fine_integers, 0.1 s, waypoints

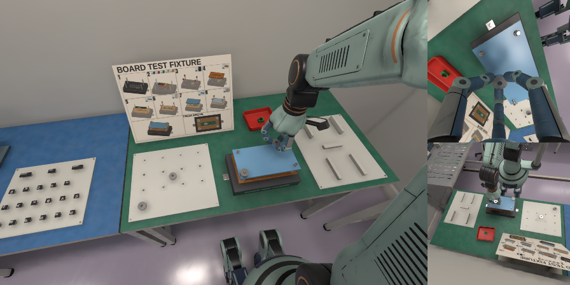R 345 -60 152, -1 1 -100, -52 86 2, 20, tips 0 -17 146, 17 9 146, -16 9 145. Base. Head -10 56. Camera 50 198 643, 55 -10 -83, -17 -98 0
34513,-5996,15176,8409,-30196,-270,1998,0,-1669,14584,1663,898,14626,-1583,934,14542,0,0,0,-1746,9760

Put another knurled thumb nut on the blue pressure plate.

35586,-11060,13519,12618,-28709,-114,532,0,252,13570,-893,-638,12920,859,-234,13046,-28,6,0,-1726,9683
